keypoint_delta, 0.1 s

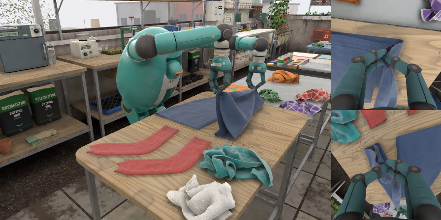R 224 323 958, 0 100 0, -60 1 80, 0, tips 0 -5 142, 12 8 145, -12 6 144. L 494 410 1261, 0 100 1, 79 0 -62, 0, tips 0 6 142, 12 -7 145, -12 -7 145. Base. Camera 1317, 0 39 92, 100 1 0

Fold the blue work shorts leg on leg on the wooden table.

R500500500t500516490i500485493m500488493 L500501500t500483491i500515493m500515493 B447509500
